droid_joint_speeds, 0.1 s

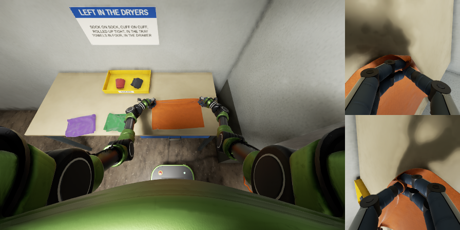R joints 17 20 40 105 -53 56, 682 -234 889, 58 38 -72, -59 -42 -69, 0, tips 0 -2 145, 12 6 147, -12 2 147. L joints 8 15 50 102 -49 61, 661 154 889, 53 -41 -74, 55 -50 67, 0, tips 0 8 144, 12 -3 146, -12 -3 146. Torso joints 798. Base. Head 0 63. Camera 98 0 1784, 45 0 -89, 0 -100 0

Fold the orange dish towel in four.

[0.09, -0.16, 0.22, -0.15, -0.14, 0.11, 1.00, 0.000, 0.000, 0.000, 0.000, 0.000, 0.000, 0.000, 0.000, 0.000, 0.02, -0.20, 0.26, -0.06, 0.00, 0.08, 1.00, 0.000, 0.000, 0.000, 0.000, 0.000, 0.000, 0.000, 0.000, 0.000, 0.000, 0.000, 0.000, 0.00, 0.00, 0.00]
